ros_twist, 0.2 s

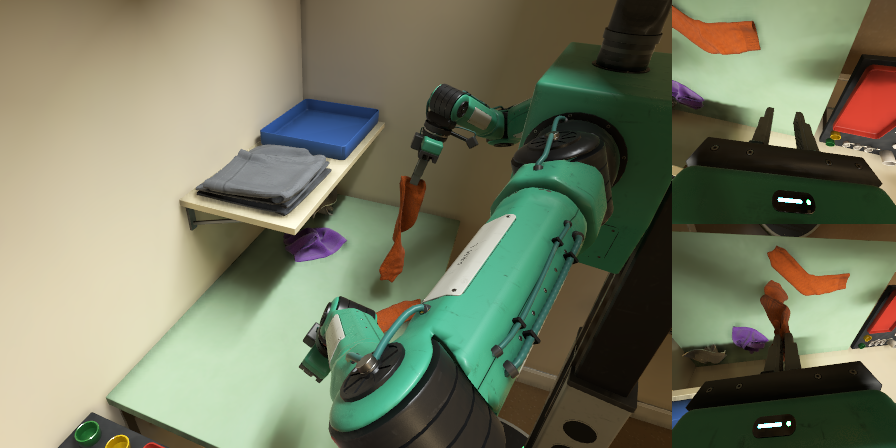R 410 -133 411, 20 21 -96, -37 92 12, 4. L 377 381 250, 42 -16 -90, 0 98 -17, 30. Base. Camera 63 836 953, 43 -71 -56, -85 -53 2

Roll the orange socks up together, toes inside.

right_twist: {linear: {x: -0.080, y: 0.028, z: -0.023}, angular: {x: -0.08, y: 0.34, z: 0.29}}
right_gripper: {position: 0.005}
left_twist: {linear: {x: 0.000, y: 0.000, z: 0.000}, angular: {x: 0.00, y: 0.00, z: 0.00}}
left_gripper: {position: 0.030}
cmd_vel: {linear: {x: 0.000, y: 0.000}, angular: {z: 0.00}}
